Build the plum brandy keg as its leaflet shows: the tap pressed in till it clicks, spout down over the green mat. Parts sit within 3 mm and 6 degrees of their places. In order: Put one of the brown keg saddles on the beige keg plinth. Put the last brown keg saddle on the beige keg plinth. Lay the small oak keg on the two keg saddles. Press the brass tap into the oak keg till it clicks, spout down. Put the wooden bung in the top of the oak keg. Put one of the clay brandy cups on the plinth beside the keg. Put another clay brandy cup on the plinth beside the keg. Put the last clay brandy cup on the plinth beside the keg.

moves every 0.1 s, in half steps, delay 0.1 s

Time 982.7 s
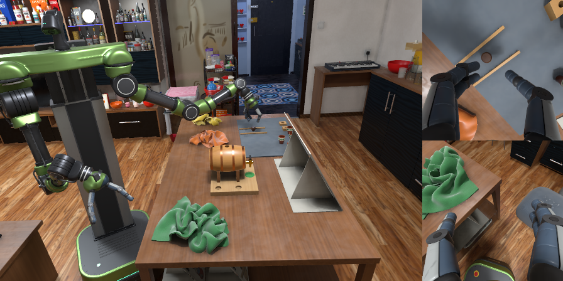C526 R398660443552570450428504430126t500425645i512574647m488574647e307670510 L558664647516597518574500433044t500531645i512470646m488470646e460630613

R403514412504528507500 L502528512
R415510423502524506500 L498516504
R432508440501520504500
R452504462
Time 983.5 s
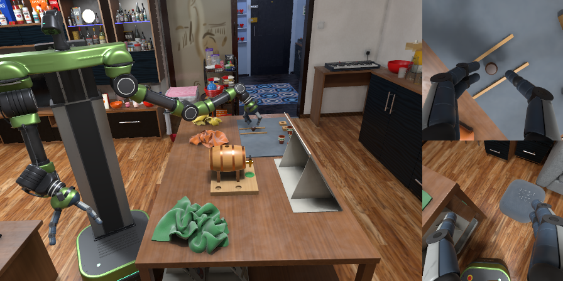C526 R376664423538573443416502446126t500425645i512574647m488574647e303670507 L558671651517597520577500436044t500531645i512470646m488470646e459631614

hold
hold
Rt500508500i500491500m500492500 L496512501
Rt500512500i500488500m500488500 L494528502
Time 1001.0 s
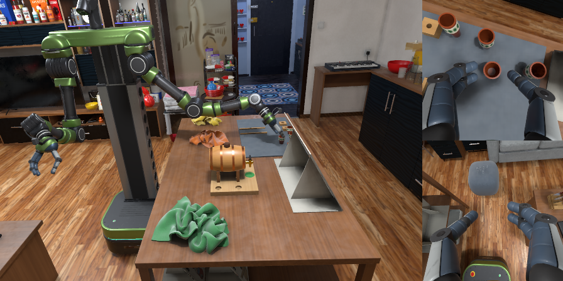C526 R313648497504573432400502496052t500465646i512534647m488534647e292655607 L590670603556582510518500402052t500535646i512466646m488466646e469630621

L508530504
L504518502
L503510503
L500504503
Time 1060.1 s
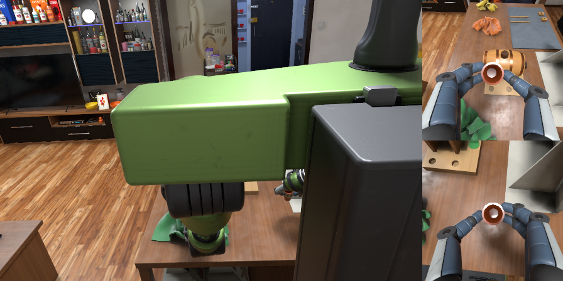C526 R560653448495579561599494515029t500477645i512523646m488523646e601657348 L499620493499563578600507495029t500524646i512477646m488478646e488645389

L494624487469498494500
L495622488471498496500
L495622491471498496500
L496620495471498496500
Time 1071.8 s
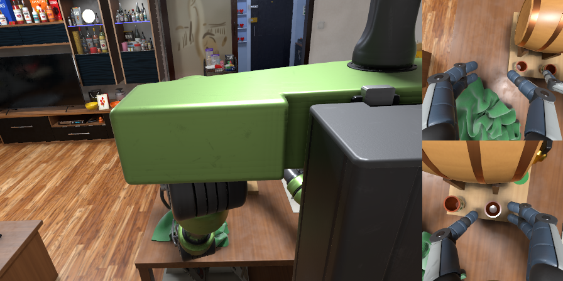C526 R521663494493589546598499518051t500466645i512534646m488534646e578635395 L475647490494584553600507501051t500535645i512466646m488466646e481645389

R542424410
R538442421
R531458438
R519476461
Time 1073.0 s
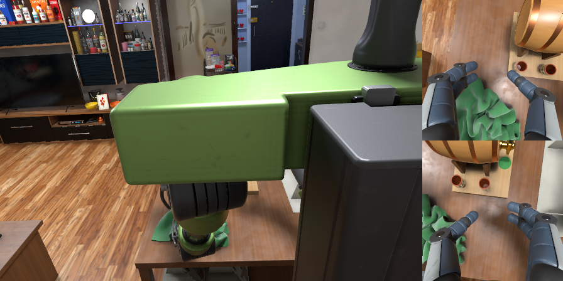C526 R530647475493589545598499518051t500466645i512534646m488534646e582642386 L475647490494584553600507501051t500535645i512466646m488466646e481645389

hold
hold
hold
hold
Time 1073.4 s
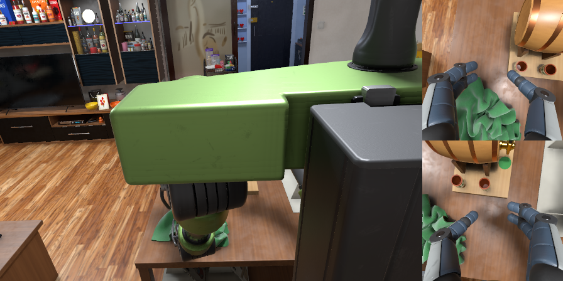C526 R530647475493589545598499518051t500466645i512534646m488534646e582642386 L475647490494584553600507501051t500535645i512466646m488466646e481645389

done
